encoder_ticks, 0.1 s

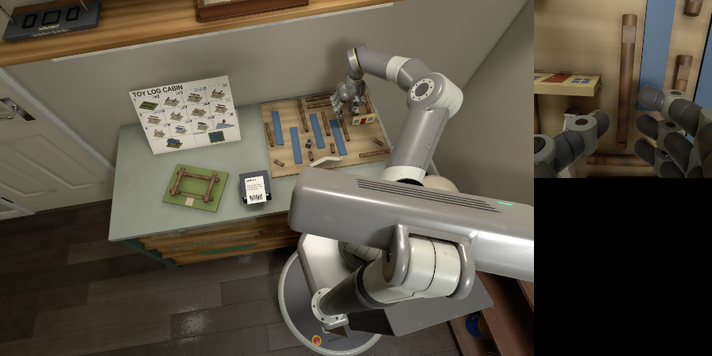R joints 48 59 45 78 -63 72 -98, 671 -230 100, 0 1 -100, 13 99 1, 25, tips 0 -25 176, 30 23 178, 0 23 178, -30 23 178. Torso joints 784. Base. Camera -70 266 1137, 45 -6 -89, -27 -96 -7
2589,2720,2561,2938,1328,2863,934,25,0,-25,176,30,23,178,0,23,178,-30,23,178,784,0,0,2048

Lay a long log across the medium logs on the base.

2585,2725,2555,2937,1325,2857,940,26,0,-26,176,30,23,178,0,24,178,-30,24,178,784,0,0,2048
